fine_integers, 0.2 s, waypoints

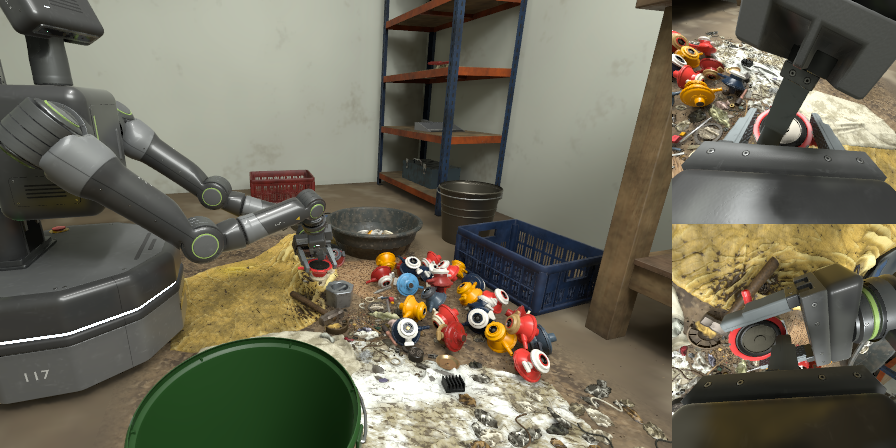R 660 -9 177, 24 38 -89, 16 89 42, 0. L 649 -45 160, 8 -91 -40, -99 -11 5, 76. Camera 399 -1022 625, 28 91 -31, 96 -29 1
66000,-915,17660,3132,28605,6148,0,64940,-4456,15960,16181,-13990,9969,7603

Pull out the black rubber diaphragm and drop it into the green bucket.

65912,-1146,17297,3150,28664,5980,0,65108,-4167,16133,16224,-14036,9983,6623
